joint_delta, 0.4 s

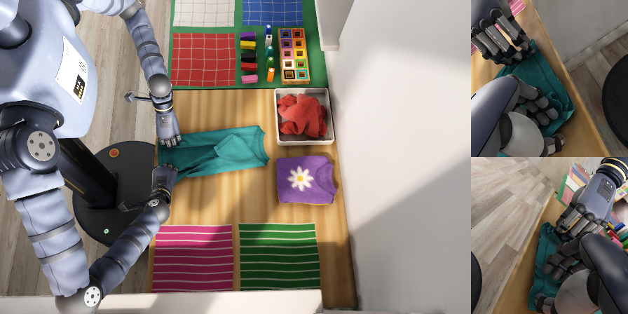R joints 28 61 -85 111 105 -23 -81, 266 -127 781, 0 26 -97, 0 97 26, 26, tips 15 26 124, 21 67 125, 4 67 125, -12 68 122, -28 70 109. L joints 21 36 -72 116 38 -60 -16, 271 33 780, 0 14 -99, -7 99 14, 20, tips 15 -30 124, 21 -65 125, 4 -64 126, -12 -65 121, -28 -67 110. Torso joints 774. Base. Camera 488 -535 1985, 2 37 -93, 100 -3 1

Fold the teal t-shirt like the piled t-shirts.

R479518528491549480441493t501507499i500496499m500499500r500495500l501495500 L500499500498500500500501t500500500i500499501m501499499r500499500l500499500 B500500500
